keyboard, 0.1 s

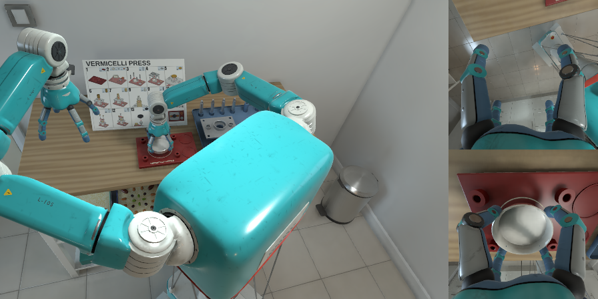R -164 921 859, 1 100 0, 87 0 -50, 88, tips 0 -52 123, 50 0 123, 0 50 123, -51 0 123. L -338 564 571, 0 100 0, 67 0 74, 126, tips 0 73 123, 73 0 123, 0 -73 123, -73 0 123. Base. Camera 973, 9 73 68, 99 -12 0

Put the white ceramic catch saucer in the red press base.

R> f4 s1 x15
